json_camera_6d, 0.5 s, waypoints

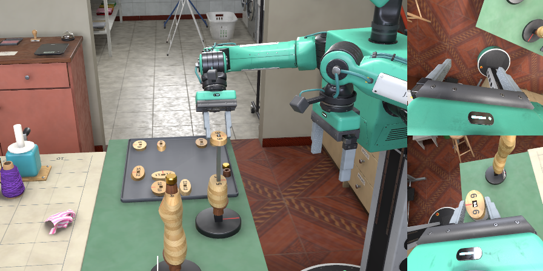R 41 -4 1350, 7 97 -24, -99 4 -10, 46. L 260 52 1003, 1 90 44, -26 -42 87, 110. Base. Camera 1714, -1 -90 -44
{"right": {"position": [0.041, -0.004, 1.350], "rotation": [0.090, -0.245, -0.965, -0.994, 0.045, -0.103], "gripper": 0.046}, "left": {"position": [0.260, 0.052, 1.003], "rotation": [-0.966, 0.122, -0.229, -0.260, -0.422, 0.869], "gripper": 0.110}, "base": [0.000, 0.000, 0.000]}

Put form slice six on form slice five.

{"right": {"position": [0.041, 0.069, 1.385], "rotation": [0.090, -0.246, -0.965, -0.994, 0.044, -0.104], "gripper": 0.028}, "left": {"position": [0.260, 0.052, 1.003], "rotation": [-0.966, 0.122, -0.229, -0.259, -0.421, 0.869], "gripper": 0.110}, "base": [0.000, 0.000, 0.000]}
